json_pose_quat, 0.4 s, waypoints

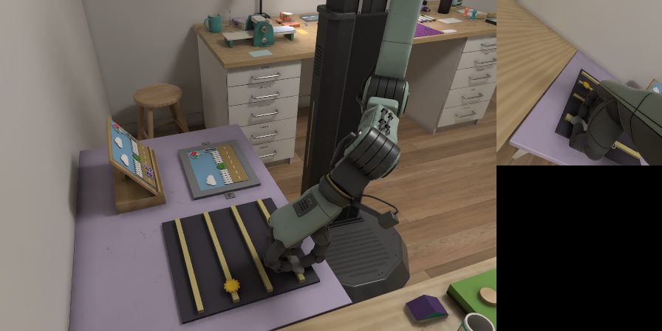R 524 -441 7, 0 0 -100, -3 -100 0, 6, tips 22 37 129, 24 72 130, 8 52 83, -13 49 74. Base. Camera 940 -638 577, -78 20 -59, 25 97 -1
{"arm": {"position": [0.524, -0.441, 0.007], "rotation": [0.001, -1.000, 0.016, 0.001], "gripper": 0.006, "thumb": [0.022, 0.037, 0.129], "index": [0.024, 0.072, 0.130], "middle": [0.008, 0.052, 0.083], "ring": [-0.013, 0.049, 0.074]}, "base": [0.000, 0.000, 0.000]}

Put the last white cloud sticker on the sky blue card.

{"arm": {"position": [0.523, -0.441, 0.012], "gripper": 0.000, "thumb": [0.023, 0.041, 0.128], "index": [0.025, 0.068, 0.129], "middle": [0.008, 0.053, 0.079], "ring": [-0.013, 0.050, 0.070]}}
